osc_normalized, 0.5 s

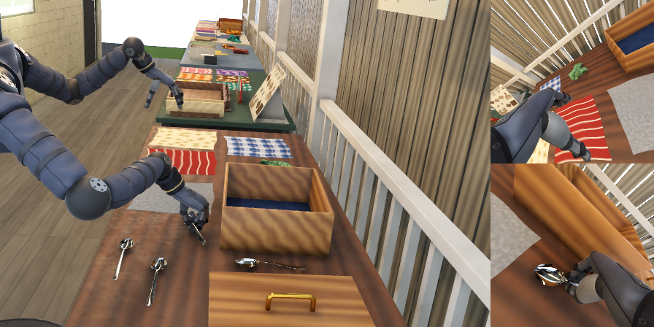R 569 -163 14, 0 0 -100, 99 -17 0, 0, tips 15 41 123, 24 49 124, 6 49 124, -10 40 64, -21 39 58. L 555 302 262, 0 0 -100, -100 0 0, 96, tips 15 12 123, 21 -106 124, 4 -106 125, -13 -107 122, -28 -104 102. Base. Camera 251 -1453 686, 32 89 -33, 95 -31 8

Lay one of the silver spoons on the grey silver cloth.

[-0.020, 0.021, 0.106, 0.000, 0.000, 0.000, 1.00, 0.000, 0.000, 0.000, 0.000, 0.000, 0.000, 0.000, 0.000, 0.000, 0.001, -0.001, -0.026, -0.001, 0.001, -0.016, 0.000, 0.000, 0.000, 0.000, 0.000, 0.000, -1.00, 0.000, 0.000, 0.000, 0.000, 0.000, 0.000, 0.000, 0.000, 0.000, 0.000, 0.000, 0.000, 0.000, 0.000, 0.000, 0.000, 0.000, 0.000]
